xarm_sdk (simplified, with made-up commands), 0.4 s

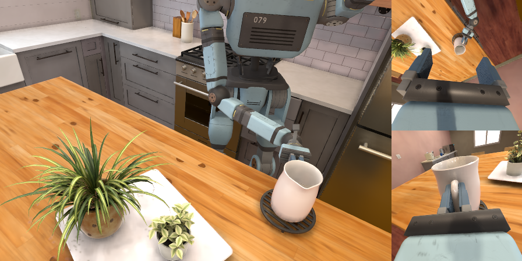R 689 1 143, 96 -25 14, -26 -97 0, 12. L 502 -97 643, 0 0 -100, 0 100 0, 94. Camera 1304 -378 684, -83 5 -56, 1 100 7
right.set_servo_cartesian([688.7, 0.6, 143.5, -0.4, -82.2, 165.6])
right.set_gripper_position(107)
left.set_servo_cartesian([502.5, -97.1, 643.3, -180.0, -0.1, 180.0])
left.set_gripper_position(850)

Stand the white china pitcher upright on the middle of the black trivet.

right.set_servo_cartesian([687.5, 1.1, 141.7, -0.3, -81.4, 165.4])
right.set_gripper_position(0)
left.set_servo_cartesian([501.4, -97.0, 643.7, -180.0, 0.0, 180.0])
